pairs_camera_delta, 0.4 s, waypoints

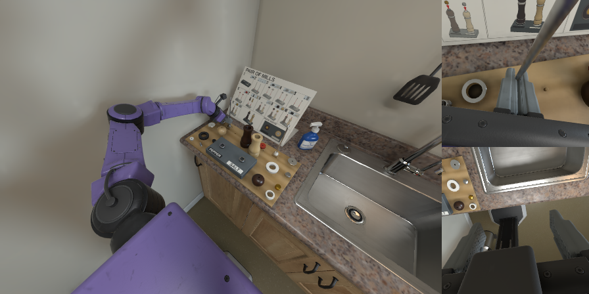R 480 -51 199, 0 66 75, 76 49 -43, 94. L 49 -152 847, 63 23 74, 45 67 -59, 5. Base. Head 41 49. Camera 602, 0 -66 -75

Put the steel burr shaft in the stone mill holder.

R: position x=+0 y=+0 z=+0 | L: position x=-4 y=-10 z=-57 rotation rx=+0.1 ry=+0.0 rz=-0.1 grip=-5 | base forward=+0 left=+0 turn_left=+0.0
